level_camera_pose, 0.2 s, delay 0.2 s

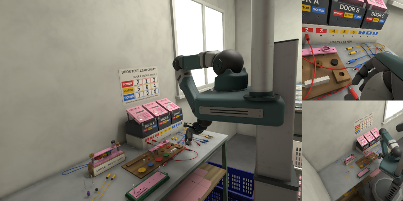R 169 459 941, -39 92 4, 8 -1 100, 11, tips 18 28 106, 18 66 107, 6 43 74. Camera 527, -2 18 98, 99 10 0
R542615485461592504508499600011t500500500i500500500m500500500

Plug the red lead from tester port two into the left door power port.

R544617486458590507514499599009t500502500i500498499m500500499
